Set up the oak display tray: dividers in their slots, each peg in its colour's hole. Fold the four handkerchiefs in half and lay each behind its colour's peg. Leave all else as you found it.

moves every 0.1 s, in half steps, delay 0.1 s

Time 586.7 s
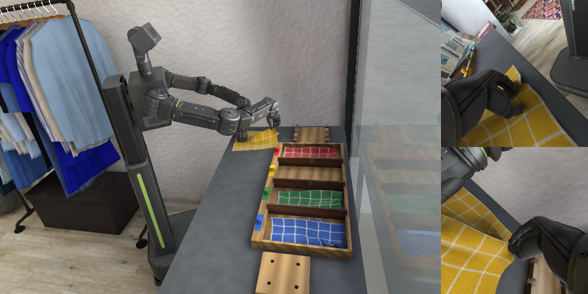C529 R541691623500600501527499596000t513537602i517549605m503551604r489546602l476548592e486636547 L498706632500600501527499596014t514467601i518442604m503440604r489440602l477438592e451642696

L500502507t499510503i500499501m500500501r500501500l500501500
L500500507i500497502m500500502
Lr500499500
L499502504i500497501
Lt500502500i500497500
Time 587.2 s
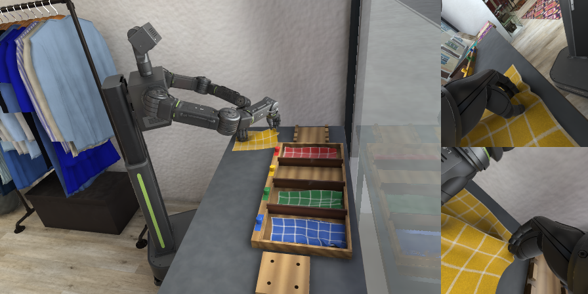C529 R541691623500600501527499596000t513537602i517549605m503551604r489546602l476548592e486636547 L499706633500600501527499596026t512480605i518442605m503439606r489440602l477439592e450641696

Lm500502500
hold
Li500500501m500503500
Li500501500
Lt500498500m500502500r500503500l500503500
L497504498t501493499i500504499m500502499r500506500l500505500
L495504496503500500500t501489498i500506499m500503499
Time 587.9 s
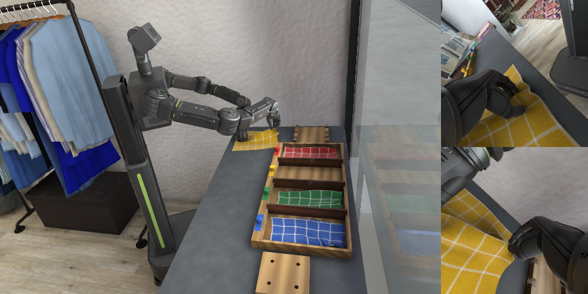C529 R541691623500600501527499596000t513537602i517549605m503551604r489546602l476548592e486636547 L499706633500600501527499596025t513478604i518440605m503441605r489443602l476442592e450642696

L496502495t501490498i500507499
L496502495m500502499r500502500l500502500
Lt500496499i500506499m500502500r500502500l500502500
L497502498t499503502i500498500m500503501r500505500l500506500
L497502498500500500500t499503502m500503501r500506500l501506500
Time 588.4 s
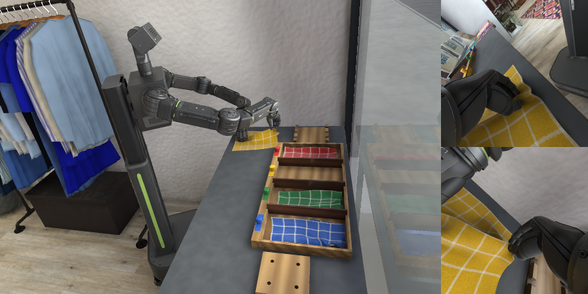C529 R541691623500600501527499596000t513537602i517549605m503551604r489546602l476548592e486636547 L498706631500600501527499596012t513469603i518444605m503445605r489448602l476447592e451642696

L495502496t499501502m500504501r500506500l501506500
L496502495t500497500m500505500r500506500l500506500
L497502498497500500500t500496500m500505500r500506500l500506500
Lt500495500m500505500r500506500l500506499
L497502500i500499500m500505500r500506499l500506499
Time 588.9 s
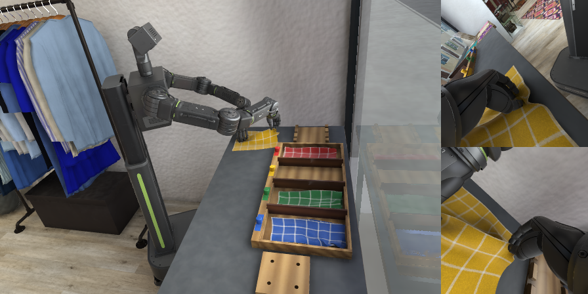C529 R541691623500600501527499596000t513537602i517549605m503551604r489546602l476548592e486636547 L498706631500600500527500596010t513468605i518442605m503449606r489458603l477457592e451642696

Lt500495500m500506500
Lt500494500m500506500
Lt500496499i500499500m500506499
L498502499t500494498i500501500m500503498r500492500l500495501
Lt501490497i500504500m501504498l500491500
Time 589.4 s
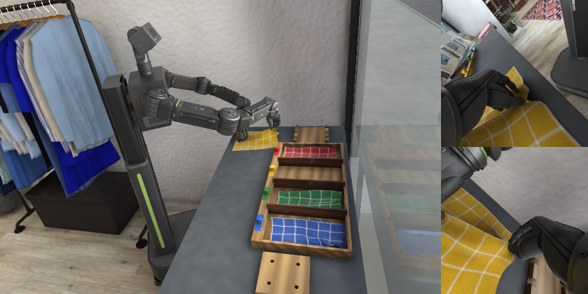C529 R541691623500600501527499596000t513537602i517549605m503551604r489546602l476548592e486636547 L498705631500600500527500596005t512465605i518441605m503454606r489460602l476459592e450642696

Lt501486495i500506499m501504498
hold
Ll500499500
hold
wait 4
L496496499t501488496i500502500m500505498
